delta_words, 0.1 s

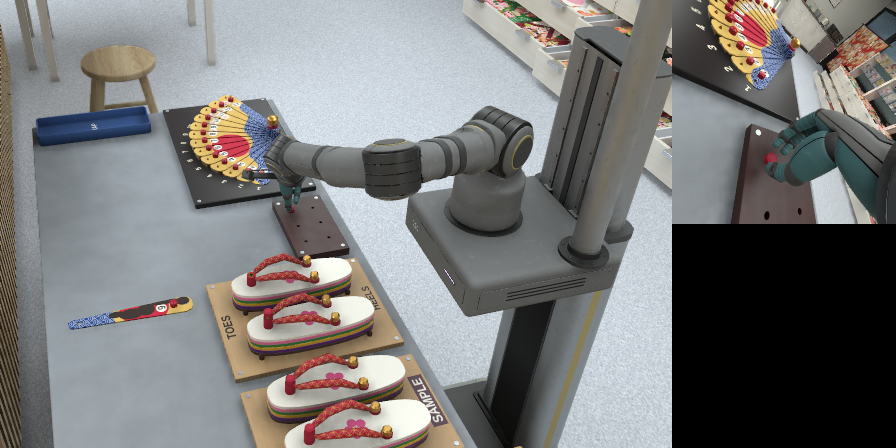R -54 956 1358, 1 100 1, 20 -1 98, 19, tips 12 24 104, 20 55 106, 5 55 105. Base. Camera 984, 3 60 80, 100 -5 0

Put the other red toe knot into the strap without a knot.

R down 10 tipaway 0 open 1t500500500i500501500 B500500500
